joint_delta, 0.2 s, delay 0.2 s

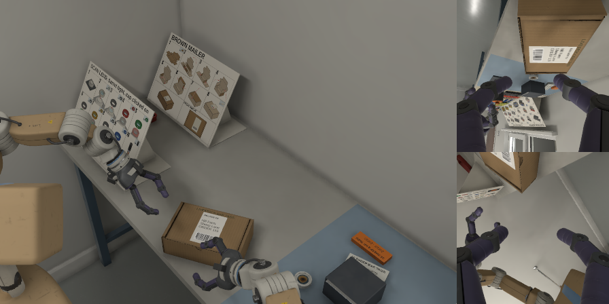R joints 101 53 -104 110 -24 25 -58, 417 -100 976, 8 86 -51, -74 -29 -61, 59, tips 0 -38 146, 0 38 147. L joints 111 38 -98 97 -50 18 1, 489 112 996, 23 -60 -77, 93 36 0, 50, tips 0 34 146, 0 -33 146. Torso joints 431. Base. Camera -142 -623 1983, 60 47 -65, 61 -79 0

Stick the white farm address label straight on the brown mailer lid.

done
